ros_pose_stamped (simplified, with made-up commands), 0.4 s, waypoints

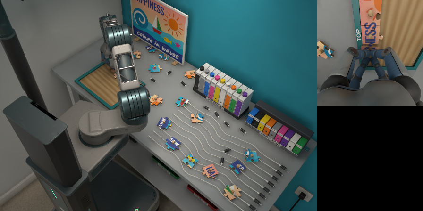R 456 267 54, 0 0 -100, -63 78 0, 6, tips 0 -13 157, 13 0 157, 0 13 157, -13 0 157. Base. Camera -429 -682 1270, 51 37 -77, 60 -80 1
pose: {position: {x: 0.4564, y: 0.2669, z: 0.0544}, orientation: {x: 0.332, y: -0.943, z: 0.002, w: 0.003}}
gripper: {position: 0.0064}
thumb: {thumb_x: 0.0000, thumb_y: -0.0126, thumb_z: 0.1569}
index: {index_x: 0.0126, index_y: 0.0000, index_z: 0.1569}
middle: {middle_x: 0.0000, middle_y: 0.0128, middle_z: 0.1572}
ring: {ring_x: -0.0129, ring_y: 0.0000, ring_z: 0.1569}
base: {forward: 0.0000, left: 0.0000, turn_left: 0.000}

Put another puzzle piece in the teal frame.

pose: {position: {x: 0.4568, y: 0.2663, z: 0.0480}, orientation: {x: 0.330, y: -0.944, z: 0.001, w: 0.002}}
gripper: {position: 0.0000}
thumb: {thumb_x: 0.0000, thumb_y: -0.0035, thumb_z: 0.1520}
index: {index_x: -0.0017, index_y: 0.0000, index_z: 0.1486}
middle: {middle_x: 0.0000, middle_y: -0.0032, middle_z: 0.1483}
ring: {ring_x: 0.0018, ring_y: 0.0000, ring_z: 0.1483}
base: {forward: 0.0001, left: 0.0000, turn_left: 0.000}
